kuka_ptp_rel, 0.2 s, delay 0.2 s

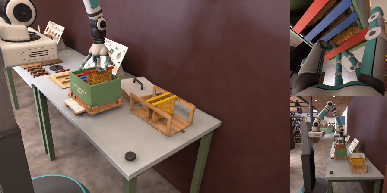R joints -6 30 130 -1 20 97, 444 40 242, -1 -1 -100, 0 -100 1, 19, tips 0 -19 147, 101 -33 138, 10 14 146, -10 13 147, -102 -33 138. Torso joints 886. Base. Camera -189 -1037 718, 60 65 -46, 75 -65 6

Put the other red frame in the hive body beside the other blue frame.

PTP_REL {A1 -0.01, A2 0.96, A3 -0.25, A4 -0.01, A5 -0.72, A6 0.02}
GRIP(3.9)
